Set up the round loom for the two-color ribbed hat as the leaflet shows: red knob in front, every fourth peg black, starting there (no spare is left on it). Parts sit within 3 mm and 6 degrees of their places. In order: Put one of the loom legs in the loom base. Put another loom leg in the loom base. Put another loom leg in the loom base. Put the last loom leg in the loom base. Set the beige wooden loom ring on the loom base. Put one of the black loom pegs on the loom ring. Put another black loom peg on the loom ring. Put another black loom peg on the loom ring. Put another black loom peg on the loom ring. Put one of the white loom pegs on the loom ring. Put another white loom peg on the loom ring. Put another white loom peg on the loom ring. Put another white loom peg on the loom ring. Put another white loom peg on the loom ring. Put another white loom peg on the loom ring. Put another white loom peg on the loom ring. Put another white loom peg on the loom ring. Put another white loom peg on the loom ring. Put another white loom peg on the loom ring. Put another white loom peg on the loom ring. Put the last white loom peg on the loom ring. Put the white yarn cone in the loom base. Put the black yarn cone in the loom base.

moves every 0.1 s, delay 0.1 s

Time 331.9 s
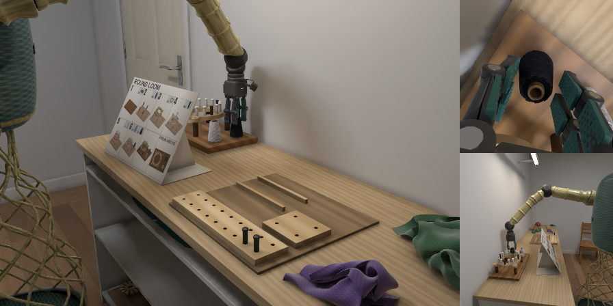C519 R504605658500600500442500419050e455472577

R499472500
R496467499e496475490
R489463495e494468488
R479462489e491460486
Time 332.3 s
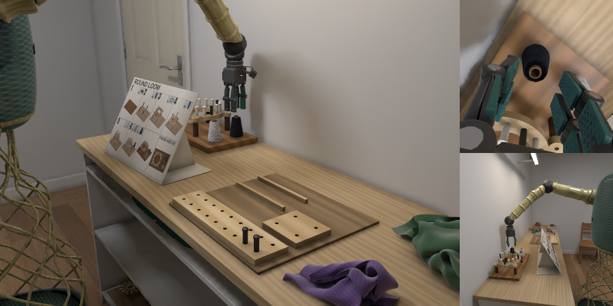C519 R502592657500600500442500419050e454463575

R475469488e490463487
R479480490e492473490
R486490493e495485494
hold
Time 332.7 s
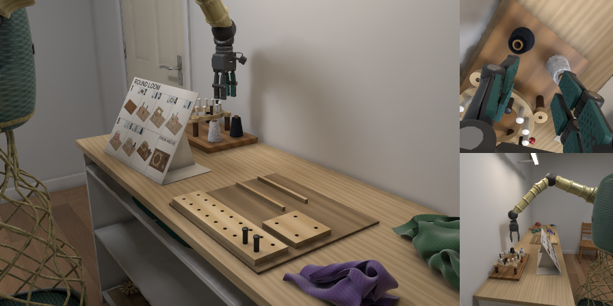C519 R493580652501600500442501419050e450448570

hold
hold
hold
hold
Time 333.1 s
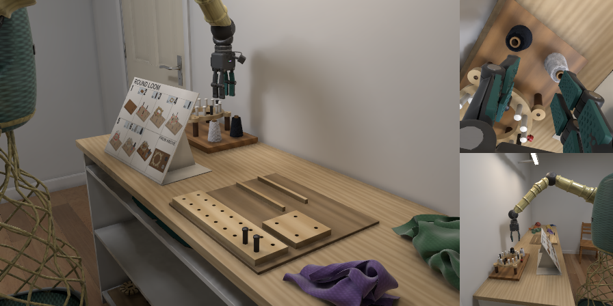C519 R493580652500600500442500419050e449446569

hold
hold
hold
R500500500
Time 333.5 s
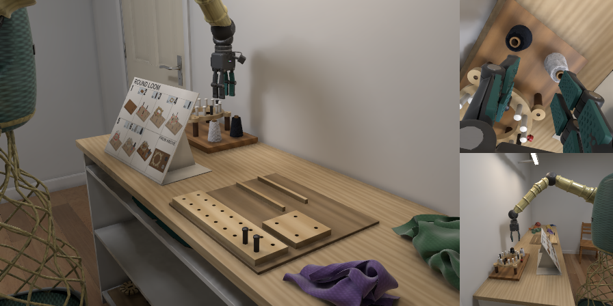C519 R493580652500600500442500419050e449446569

hold
